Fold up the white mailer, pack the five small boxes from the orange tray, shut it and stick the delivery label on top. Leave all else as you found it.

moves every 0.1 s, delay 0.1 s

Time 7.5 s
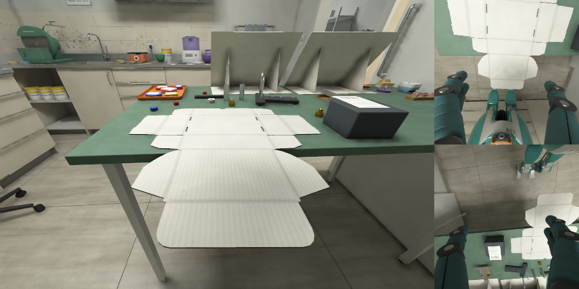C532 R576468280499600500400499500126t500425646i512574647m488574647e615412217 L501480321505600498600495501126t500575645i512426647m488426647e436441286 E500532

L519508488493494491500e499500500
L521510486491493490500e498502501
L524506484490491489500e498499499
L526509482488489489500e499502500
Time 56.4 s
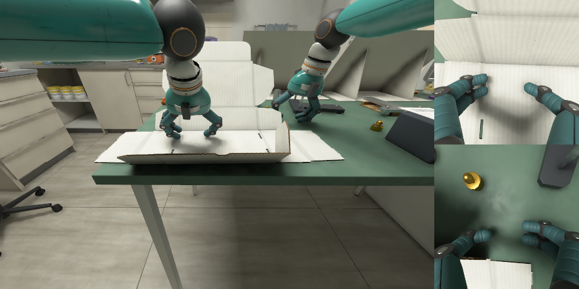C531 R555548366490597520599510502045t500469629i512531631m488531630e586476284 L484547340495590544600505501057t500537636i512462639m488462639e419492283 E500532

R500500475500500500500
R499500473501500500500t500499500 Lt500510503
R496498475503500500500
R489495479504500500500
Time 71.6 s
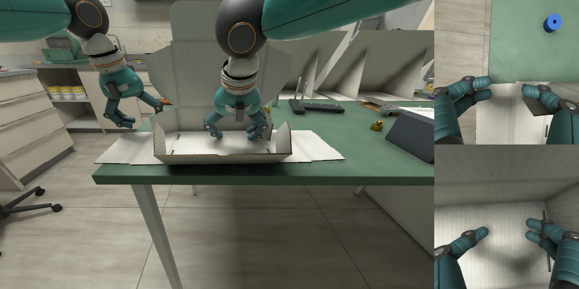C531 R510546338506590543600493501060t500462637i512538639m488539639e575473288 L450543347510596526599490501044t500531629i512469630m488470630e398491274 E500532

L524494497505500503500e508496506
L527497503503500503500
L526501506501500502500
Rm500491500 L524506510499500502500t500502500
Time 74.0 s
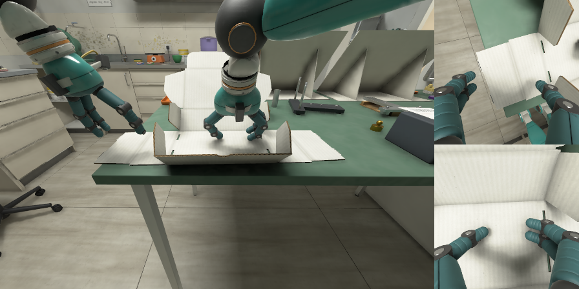C531 R510546338506590543600493501059t500462637i512538639m488538638e575473288 L446537329527594521591482461111t500563647i512435647m488435647e381488260 E500532

L509503505511530490500t500506499
L509503505511530490500
L509503504511530490500t500502499
Rt500496502m500492501 L509503504511530491500
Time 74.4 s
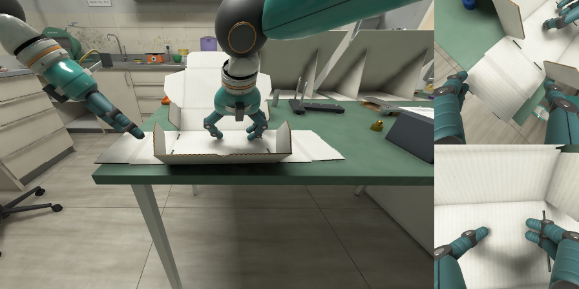C531 R510546338506590543600493501059t500462637i512538639m488538639e575473288 L450538330550585519561481423126t500575646i512426646m488426646e380492257 E500532

L510502505511530491500
L508503505510525492500
L506503504507519494500
L504502503505514496500
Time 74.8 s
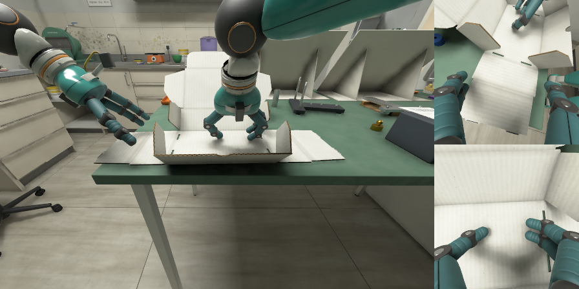C531 R510546338506590543600493501060t500461637i512538639m488538638e575473288 L455538330566575507521490403126t500575645i512426646m488426646e384498259 E500532

Rm500493501 L503501503504510497500
L503502503503509497500
L503502503503509497500
L503502503503509497500
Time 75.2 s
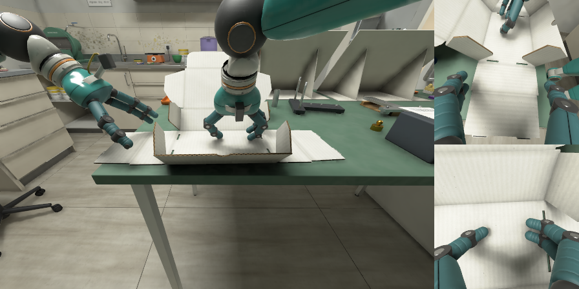C531 R510546338506590543600493501060t500461637i512538639m488538639e575473288 L456538331571571499503496400126t500575645i512426646m488426646e388500262 E500532

L503502503503509498500
L502502503502506499500
hold
hold
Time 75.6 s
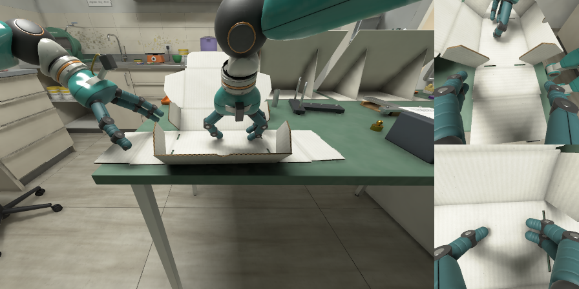C531 R510546338506590543600493501060t500461637i512538639m488538638e575473288 L458538331573568493490501400126t500575645i512426646m488426646e391501264 E500532

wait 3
L499502503
Rm500494501
hold
hold
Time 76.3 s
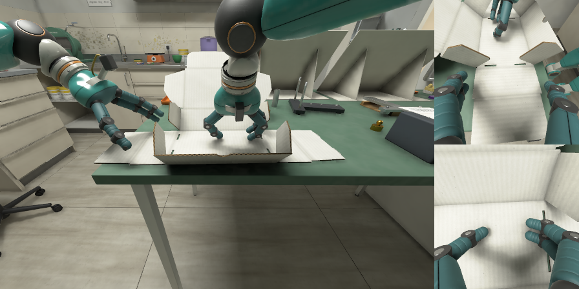C531 R510546338506590543600493501060t500461637i512538639m488538638e575473288 L457538331573568493490500400126t500575645i512426646m488426646e391501265 E500532

Lt500502500i500498500m500499500
Lt500508496i500492496m500492496
Lt500518489i500482490m500482490
Lt500524483i500476485m500476485
Lt500521483i500478485m500478485
hold
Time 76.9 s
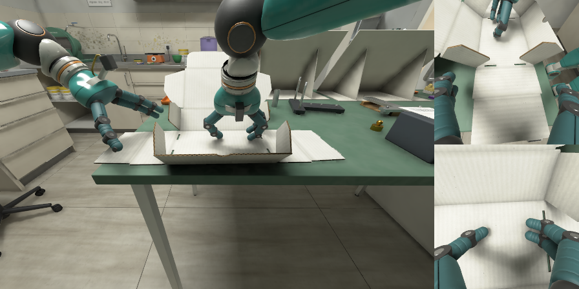C531 R510546338506590543600493501060t500461637i512538639m488538638e575473288 L458538331573568493490500400126t500590637i512411639m488411639e391501265 E500532

Lt500505495
Rt500497503
hold
L503505506500501499500
L511512513499503499500
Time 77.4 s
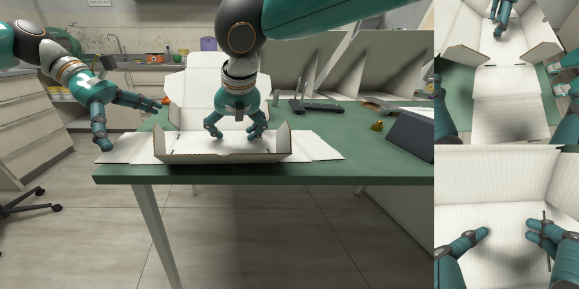C531 R510546338506590543600493501060t500462637i512538639m488538639e575473288 L457538331573568493490500400126t500602626i512398629m488398629e392501265 E500532

L518517517499505499500
Rt500496502 L521517518500505498500
L522514514500504498500
L522509507499503499500
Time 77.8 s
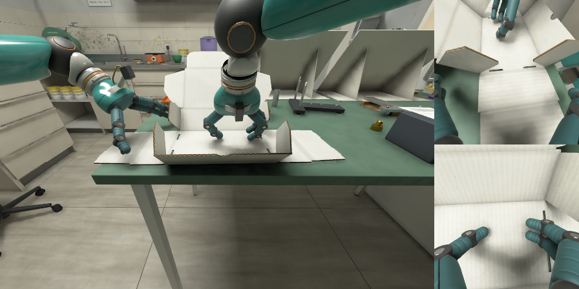C531 R510546338506590543600493501059t500462637i512538639m488538639e575473288 L463543336574567489485500401126t500602626i512398629m488398629e402502272 E500532

L521504501499503498500
L517502495500502496500
L512501489500501494500i500501501
L506501484500501493500e486511486
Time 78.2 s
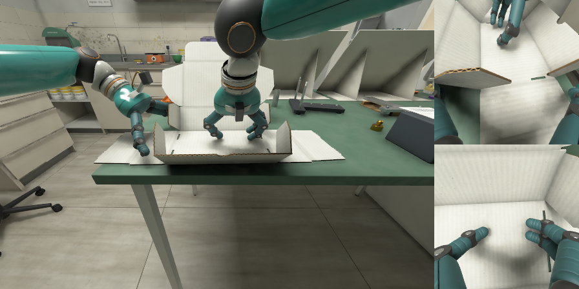C531 R510546338506590543600493501059t500462637i512538639m488538638e575473288 L472546338575564485480500402126t500602626i512397628m488398629e409503274 E500532

L503501484500499494500
L504502489500494496500i500502502
L506502495500490498500
L508502499501488499500i500503502
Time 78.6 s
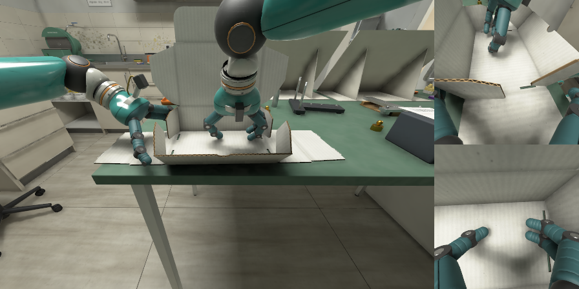C531 R510546338506590543600493501059t500462637i512538639m488538638e575473288 L475545331582557489485502401126t500602626i512396627m488398629e402509267 E500532

L508502500501487500500
Rt500496503 L508502500500487500500
L508501501500490500500i500501501
L505501502500495500500t500498501
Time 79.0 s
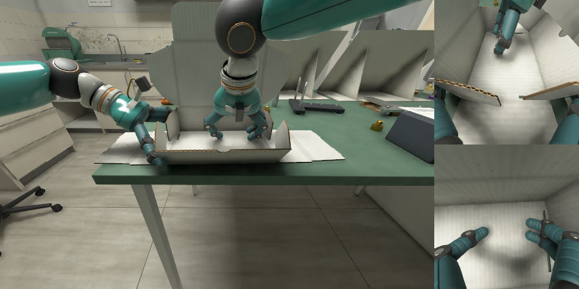C531 R510546338506590543600492501059t500462637i512538639m488538638e575473288 L478545330582557503501504400126t500603625i512399629m488398629e397512261 E500532

hold
hold
Rt500494503 L504500502i500501500m500505503
L503498502499498500500m500513508
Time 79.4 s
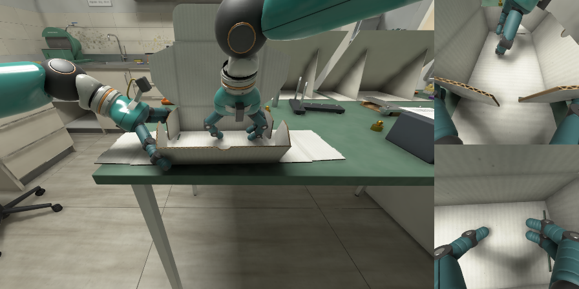C531 R510546338506590543600492501059t500463637i512538639m488539639e575473288 L478545330582556507506504400126t500602625i512398629m488398629e396513260 E500532

L503498503m500513508
Rm500493500 L502497503498498500500i500500501m500501501
L501496502t500496504i500502502m500498499
Rt500494502m500493500 L501496502i500503503
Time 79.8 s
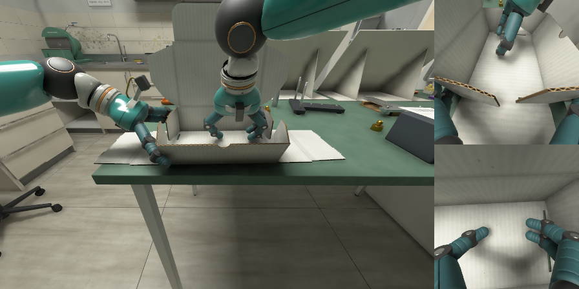C531 R510546338506590543600493502059t500462637i512538639m488539638e575473288 L478545330583556507507502400126t500602626i512399630m488408635e396512260 E500532

L500497503499499500500
Rm500493501 L500497503t500496503i500504503
Rt500494503m500493501 L500496503498499500500i500504502m500501501
L499496503m500502501
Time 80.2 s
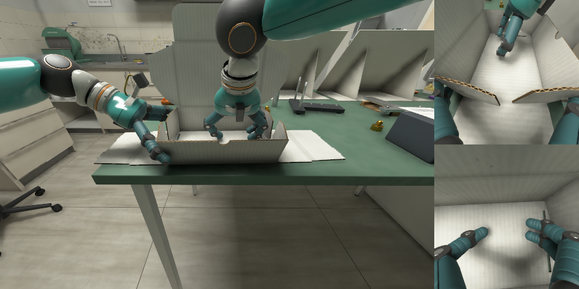C531 R510546338506590543600493502060t500461636i512538639m488538638e575473288 L478543330583556507507502400126t500598629i512402632m488406634e395512260 E500532

L499497503
L498498503499500500500t500498502m500502501
R501519499 Lt500497502i500502501
Rt500495503 Lt500497502m500502501
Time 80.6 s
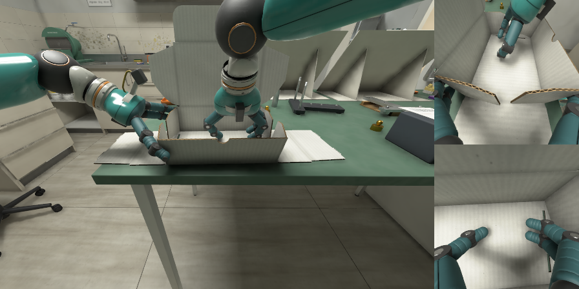C531 R510546338506590543600493502060t500461637i512538639m488538638e575473288 L477542330583556506507500400126t500597630i512404633m488408635e395511260 E500532

Lt500496504i500504503m500504502
Lt500496503i500505503m500504502
Rm500493502 Lt500495503i500506503m500504502
Lt500494504i500507504m500504502
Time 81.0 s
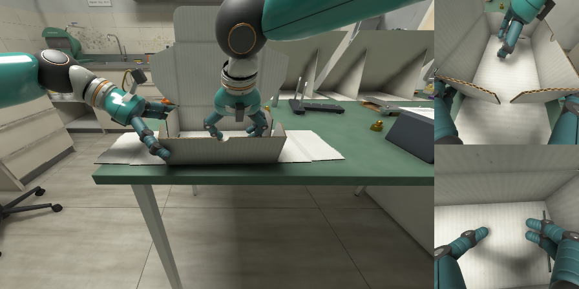C531 R510546338506590543600493501060t500462637i512538639m488538638e575473288 L477542330583556506507500400126t500595631i512405634m488411637e395511260 E500532

Lt500494504m500504502
Lt500494504i500505503m500504502
Rt500495503 Lt500494504i500506503m500505502
Lt500494504i500506503m500506503
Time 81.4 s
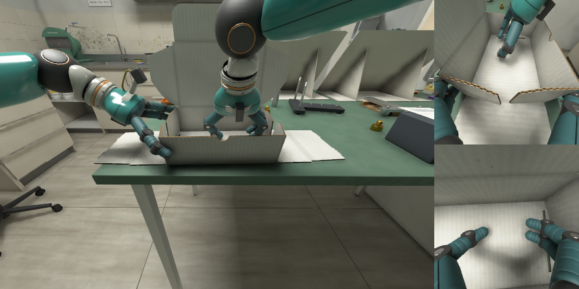C531 R510546338506590543600492501060t500462637i512538639m488538638e575473288 L477542331583556506507500400126t500591634i512410636m488415639e395511261 E500532

Lm500506504
L501502501m500507504
Lt500495503m500508504
Li500503502m500509504
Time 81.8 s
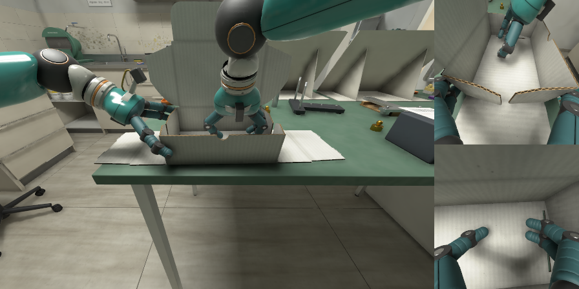C531 R510546338506590543600492501060t500462637i512538639m488538638e575473288 L477542331583556506507500400126t500589635i512413637m488417640e395511260 E500532

Rt500495503 Lm500509504
Lm500509504
R502519499 Lm500510504
Lm500510505
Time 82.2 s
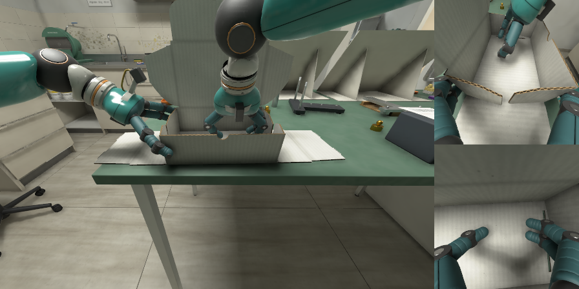C531 R510546338506590543600492501060t500462637i512538639m488538638e574473288 L477541331583556506507500400126t500588636i512415638m488418641e395511260 E500532

Lm500511504
L502503502t500497502i500505503m500509504
L502503503m500510504
L502503503
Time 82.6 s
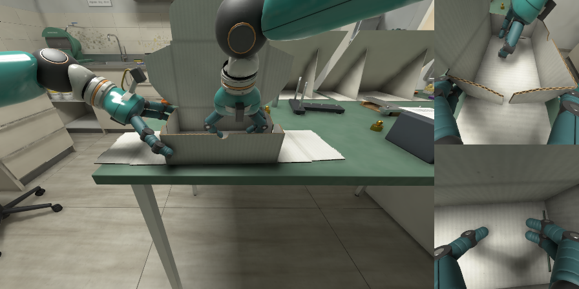C531 R510546338506590543600492501060t500462637i512538639m488538638e575473288 L477541331583556506508500400126t500588636i512417640m488420641e395511260 E500532

L502503503t500496503m500508504
Li500503501
Lt500495503i500503501
Lt500495503i500504502m500507503
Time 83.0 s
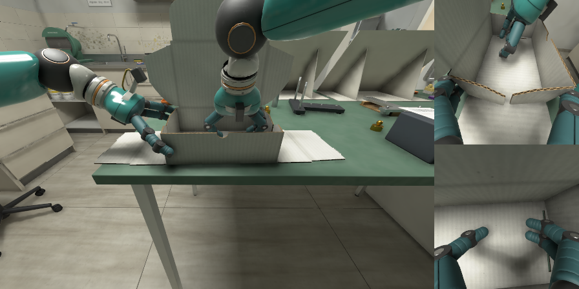C531 R510546338506590543600492501060t500462637i512538639m488538639e575473288 L476541332583556506508500400126t500588637i512420641m488422643e395511261 E500532

Lt500495503m500508503
Lt500495503
Rt500496503 Li500504502
Lt500492505i500508504m500511505
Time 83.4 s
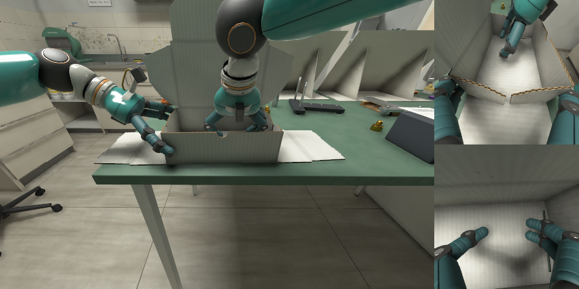C531 R510546338506590543600492501060t500462637i512538639m488538639e575473288 L476541332583556506508500400126t500587637i512421642m488422643e395511261 E500532

R500501502500500500500 Lt500495504i500505503m500505503
R501498499499501499500 Lt500496503i500502502m500502502
R500495495m500497500 Lt500496503i500500501
R500485491t500498500m500504499 Lt500496502i500499500m500501500
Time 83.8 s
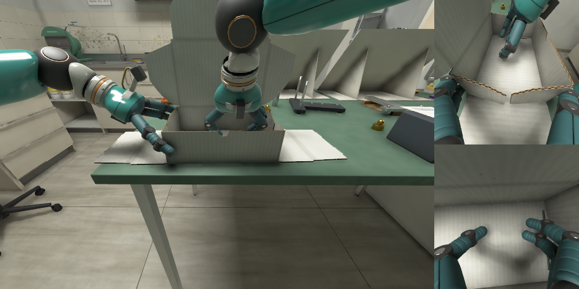C532 R510545337507590542600492501060t500459639i512538639m488532640e575472287 L477541331583556506507500400126t500588638i512421643m488422644e395510260 E500532

R500474491500500500500t500502499m500506499 Lt500497502m500500499
R499471492t500503498
R499472493t500504497i500497497m500501497e505489498 Lt500499501i500499500m500499500
R498474495506499500500t500506492i500495493m500496493e509515497
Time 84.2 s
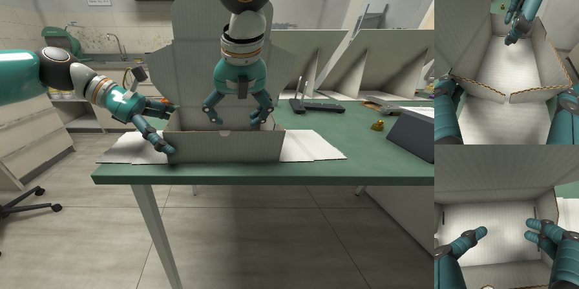C532 R510533333507590543600492501061t500460638i512538639m488537639e577466287 L477541331583556506507500400126t500587638i512419642m488421643e395510261 E500532

R497476498514499501500t500505493i500495493e512538495 L500503500m500499500
R499477501520499503500i500496494m500496494e511546493 Li500501500
R498473504525499503500i500497497m500497497e509541491 Li500501500
R497475506527499503500t500501499i500498499e506536491
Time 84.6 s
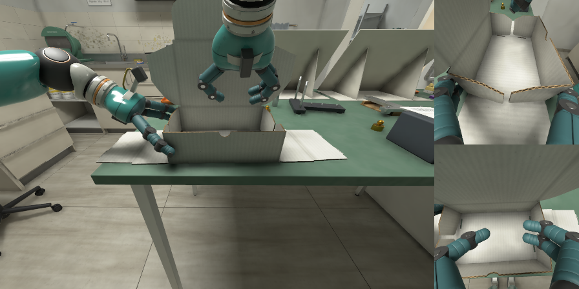C532 R509521333503578562600495501049t500466631i512532631m488532632e582477285 L477541331583556506507500400126t500588638i512416641m488419642e395510261 E500532

R497477508527499504500t500502499e504530491
R497481514521499503500t500501501e502525493
R498485522513499501500t500502502i500497499m500497499e497521495
R498491529t500501499i500499500m500499500e492520496
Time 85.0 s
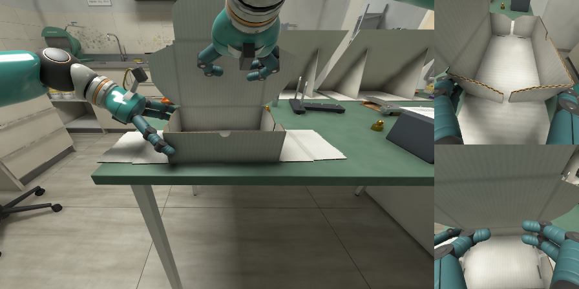C532 R508511337499555583600499501047t500467630i512531631m488531631e583490282 L477541331583556506507500400126t500588638i512416641m488418642e395510261 E500532

R499496533502500500500t500501499i500498500m500498500e490515497
R500501532t500501498i500501500m500501500
R500505528i500501500m500501500
R500508526
